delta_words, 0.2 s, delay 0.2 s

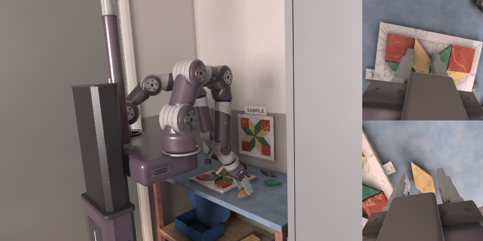R 233 497 1118, 42 89 17, 38 0 -93, 56. L 193 482 1343, 39 87 30, 61 0 -79, 37. Base. Camera 527, -1 16 99, 100 8 0

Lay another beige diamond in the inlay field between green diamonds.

R down 1 tipaway 0 L left 1 down 2 close 10 B500500500
